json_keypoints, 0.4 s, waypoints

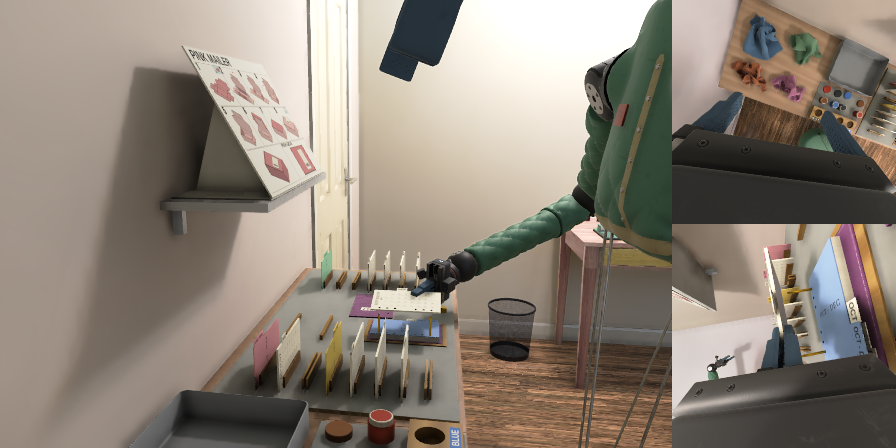R 516 -291 104, 64 75 -16, -2 -19 -98, 4. L 586 762 604, 36 2 -93, 4 -100 0, 110. Base. Camera 599 1050 573, 9 -97 -21, -100 -9 -1
{"right": {"points": [439.0, -380.3, 123.2, 516.5, -288.3, 116.2, 516.1, -292.8, 92.7]}, "left": {"points": [542.9, 759.6, 716.1, 589.1, 696.9, 604.1, 583.4, 826.7, 604.4]}, "base": [0.0, 0.0, 0.000]}

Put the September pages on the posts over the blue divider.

{"right": {"points": [441.0, -382.9, 81.7, 518.5, -290.7, 77.4, 518.0, -293.5, 57.5]}, "left": {"points": [543.0, 759.3, 716.3, 589.2, 696.6, 604.3, 583.5, 826.4, 604.6]}}
